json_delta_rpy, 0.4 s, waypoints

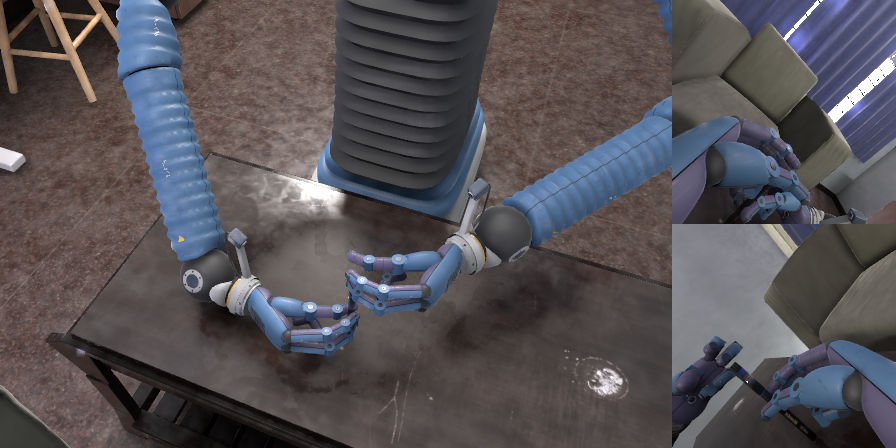R 795 122 78, -48 88 -4, 88 48 -3, 7, tips 15 31 144, 25 53 143, 7 53 142, -9 36 58. L 773 125 169, 26 -96 1, -96 -26 0, 22, tips 14 -23 144, 24 -60 143, 6 -60 143, -9 -32 70. Camera 1203 262 807, -59 -23 -77, -37 93 0

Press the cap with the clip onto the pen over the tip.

{"right": {"position": {"x": 0.1, "y": -0.4, "z": -0.3}, "grip": 0.00, "thumb": {"thumb_x": -0.2, "thumb_y": 11.1, "thumb_z": -0.3}, "index": {"index_x": -1.5, "index_y": -6.2, "index_z": -2.3}, "middle": {"middle_x": -0.5, "middle_y": -7.0, "middle_z": -3.7}, "ring": {"ring_x": 0.0, "ring_y": -0.7, "ring_z": 0.3}}, "left": {"position": {"x": -1.9, "y": -1.0, "z": -8.7}, "rotation": {"roll": -1.5, "pitch": -0.5, "yaw": 0.1}, "thumb": {"thumb_x": 0.0, "thumb_y": -0.1, "thumb_z": 0.0}, "index": {"index_x": 0.0, "index_y": -0.1, "index_z": 0.0}, "middle": {"middle_x": 0.0, "middle_y": -0.1, "middle_z": 0.0}, "ring": {"ring_x": 0.0, "ring_y": -0.1, "ring_z": -0.5}}}
